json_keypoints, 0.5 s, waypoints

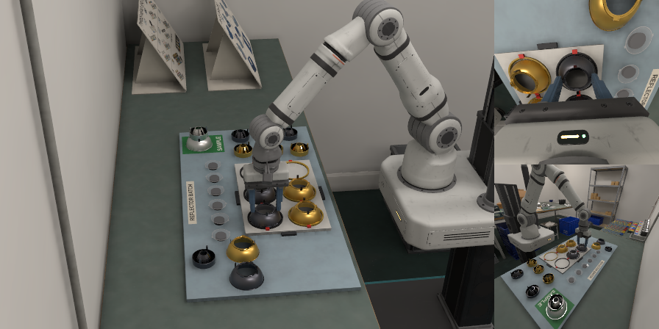R 543 131 64, 0 0 -100, 100 -1 0, 57. Base. Camera 772 1612 1166, -10 -83 -54, -99 12 0
{"arm": {"points": [543.1, 130.8, 183.5, 504.3, 131.3, 63.6, 581.0, 130.3, 63.4]}, "base": [0.0, 0.0, 0.000]}

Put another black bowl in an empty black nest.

{"arm": {"points": [543.5, 132.2, 181.2, 496.7, 132.4, 61.5, 588.4, 131.0, 60.8]}, "base": [0.1, 0.0, 0.000]}
